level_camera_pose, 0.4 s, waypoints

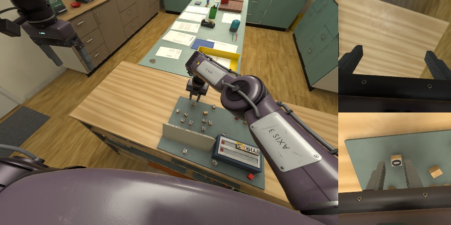R 152 592 493, 0 100 0, 93 0 -37, 33. L -318 265 372, 0 100 0, -98 0 19, 110. Base. Camera 661, 0 83 55, 100 0 0
R538648373500600500593500463033 L420566343500600500402500519110 B500500500

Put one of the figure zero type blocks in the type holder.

R539655372500600500594500465033 L421566343500600500402500519110
